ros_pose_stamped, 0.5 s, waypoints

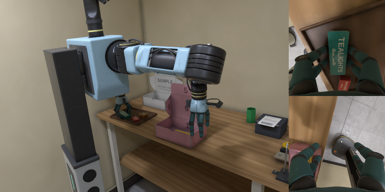R 332 -286 967, 0 -1 -100, -87 -50 0, 84, tips 19 -50 131, 19 50 131, -19 50 131, -19 -50 131. L 316 424 822, 0 0 -100, 100 -1 0, 49, tips 19 32 131, 19 -33 131, -19 -33 131, -19 33 131. Base. Camera -290 -918 1410, 48 82 -31, 84 -53 -10
right_pose: {position: {x: 0.3320, y: -0.2861, z: 0.9667}, orientation: {x: 0.866, y: -0.501, z: 0.001, w: 0.003}}
right_gripper: {position: 0.0835}
right_thumb: {thumb_x: 0.0185, thumb_y: -0.0500, thumb_z: 0.1310}
right_index: {index_x: 0.0186, index_y: 0.0497, index_z: 0.1312}
right_middle: {middle_x: -0.0186, middle_y: 0.0503, middle_z: 0.1311}
right_ring: {ring_x: -0.0186, ring_y: -0.0500, ring_z: 0.1309}
left_pose: {position: {x: 0.3162, y: 0.4236, z: 0.8222}, orientation: {x: 0.712, y: 0.702, z: 0.001, w: 0.001}}
left_gripper: {position: 0.0487}
left_thumb: {thumb_x: 0.0186, thumb_y: 0.0322, thumb_z: 0.1308}
left_index: {index_x: 0.0186, index_y: -0.0327, index_z: 0.1311}
left_middle: {middle_x: -0.0186, middle_y: -0.0325, middle_z: 0.1311}
left_ring: {ring_x: -0.0186, ring_y: 0.0326, ring_z: 0.1309}
base: {forward: 0.0000, left: 0.0000, turn_left: 0.000}

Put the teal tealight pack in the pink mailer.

right_pose: {position: {x: 0.3318, y: -0.2869, z: 0.9665}, orientation: {x: 0.865, y: -0.502, z: -0.001, w: 0.000}}
right_gripper: {position: 0.0840}
right_thumb: {thumb_x: 0.0185, thumb_y: -0.0510, thumb_z: 0.1307}
right_index: {index_x: 0.0186, index_y: 0.0500, index_z: 0.1311}
right_middle: {middle_x: -0.0186, middle_y: 0.0511, middle_z: 0.1313}
right_ring: {ring_x: -0.0186, ring_y: -0.0503, ring_z: 0.1308}
left_pose: {position: {x: 0.3163, y: 0.4237, z: 0.8223}, orientation: {x: 0.709, y: 0.705, z: 0.001, w: 0.001}}
left_gripper: {position: 0.0232}
left_thumb: {thumb_x: 0.0186, thumb_y: 0.0218, thumb_z: 0.1301}
left_index: {index_x: 0.0186, index_y: -0.0193, index_z: 0.1294}
left_middle: {middle_x: -0.0186, middle_y: -0.0188, middle_z: 0.1294}
left_ring: {ring_x: -0.0186, ring_y: 0.0197, ring_z: 0.1292}
base: {forward: -0.0001, left: 0.0000, turn_left: 0.000}
